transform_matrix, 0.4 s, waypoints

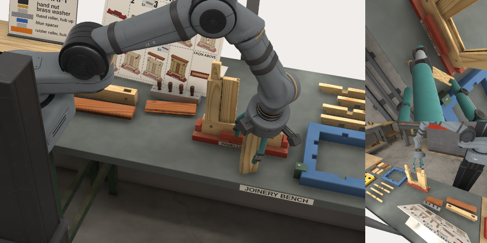R 298 -512 920, 39 15 -91, 88 24 42, 85. Base. Camera -828 -593 1914, 74 18 -64, 26 -97 3
matrix: -0.281 0.875 0.394 0.298 0.959 0.239 0.153 -0.512 0.040 0.420 -0.907 0.920; gripper: 0.085
base: 0.000 0.000 0.000

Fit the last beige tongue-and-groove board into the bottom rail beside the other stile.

matrix: -0.043 0.997 0.071 0.317 0.999 0.042 0.010 -0.519 0.007 0.071 -0.997 0.953; gripper: 0.055
